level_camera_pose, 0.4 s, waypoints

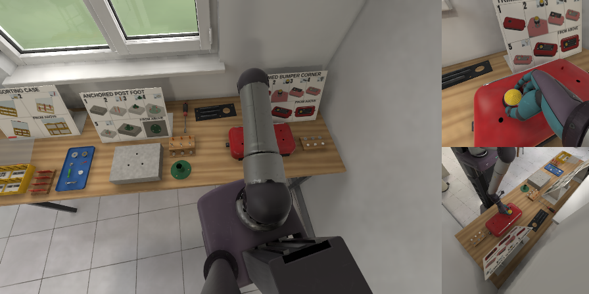R 166 875 525, -54 76 36, 56 0 83, 32, tips 15 15 124, 14 78 125, 6 45 63, -10 42 56, -22 41 51. Base. Camera 955, 0 88 47, 100 0 0
R541719381446576536556500583032t500500500i500500500m500500500r500500500l500500500 B500500500

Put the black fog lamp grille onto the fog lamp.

R541718381446576536555500583041t500492500i501508500m500499510r500498506l501498507
